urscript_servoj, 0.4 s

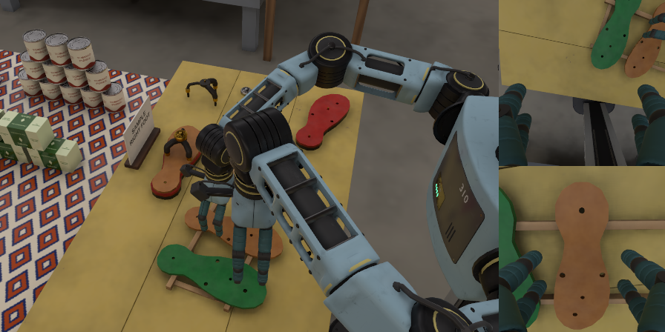R joints 97 22 -111 73 -78 75 -24, 552 -109 69, 0 0 -100, -30 -95 0, 81, tips 19 -49 131, 19 49 131, -19 49 131, -19 -49 131. L joints 124 33 -99 88 -62 100 -34, 467 129 321, 0 0 -100, 0 -100 0, 112, tips 19 66 131, 19 -66 131, -19 -66 131, -19 66 131. Torso joints 675. Base. Camera 457 561 957, 3 -68 -73, -100 -7 2
servoj([1.6953, 0.3773, -1.9337, 1.2760, -1.3611, 1.3046, -0.4184]) # right
rq_move(69) # right
set_thumb([0.019, -0.049, 0.131]) # right
set_index([0.019, 0.049, 0.131]) # right
set_middle([-0.019, 0.049, 0.131]) # right
set_ring([-0.019, -0.049, 0.131]) # right
servoj([2.1631, 0.5691, -1.7331, 1.5415, -1.0800, 1.7481, -0.5949]) # left
rq_move(0) # left
set_thumb([0.019, 0.066, 0.131]) # left
set_index([0.019, -0.066, 0.131]) # left
set_middle([-0.019, -0.066, 0.131]) # left
set_ring([-0.019, 0.066, 0.131]) # left
set_torso([0.675])
set_base([0.000, 0.000, 0.0000])

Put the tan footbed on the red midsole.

servoj([1.6241, 0.3550, -1.9550, 1.2280, -1.3933, 1.2451, -0.4337]) # right
set_index([0.019, 0.048, 0.131]) # right
set_ring([-0.019, -0.048, 0.131]) # right
set_base([0.000, 0.000, -0.0001])
